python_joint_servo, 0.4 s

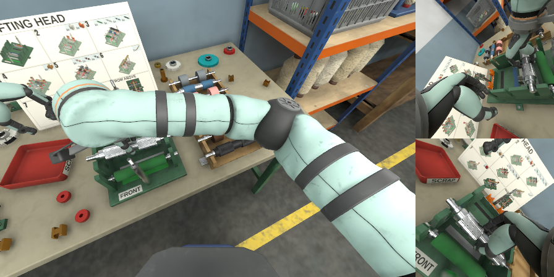R joints 97 2 -61 88 90 -120 113, 416 196 100, -12 -8 -99, 90 40 -14, 20, tips 12 24 104, 18 55 106, 4 57 106. L joints 120 123 -96 132 119 -64 25, 418 347 192, 0 0 -100, -90 43 0, 30, tips 12 -18 104, 17 -61 105, 3 -61 105. Torso joints 159. Base. Head 0 42. Camera 198 3 459, 56 0 -83, 0 -100 0
right.servo_j([1.693, 0.041, -1.069, 1.541, 1.577, -2.096, 1.973])
right.gripper.move(0.020)
right.move_thumb(0.012, 0.024, 0.104)
right.move_index(0.018, 0.055, 0.106)
right.move_middle(0.004, 0.057, 0.106)
left.servo_j([2.089, 2.144, -1.684, 2.298, 2.083, -1.112, 0.443])
left.gripper.move(0.030)
left.move_thumb(0.012, -0.018, 0.104)
left.move_index(0.017, -0.061, 0.105)
left.move_middle(0.003, -0.061, 0.105)
torso.move(0.159)
base.move(0.000, 0.000, 0.000)
head.move(0.002, 0.734)

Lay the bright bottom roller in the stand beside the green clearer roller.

right.servo_j([1.635, 0.033, -1.113, 1.543, 1.496, -2.046, 1.951])
right.gripper.move(0.005)
right.move_thumb(0.016, 0.044, 0.097)
right.move_index(0.017, 0.038, 0.100)
right.move_middle(0.004, 0.049, 0.102)
left.servo_j([2.089, 2.146, -1.683, 2.300, 2.083, -1.113, 0.444])
left.move_index(0.017, -0.060, 0.105)
head.move(0.000, 0.732)
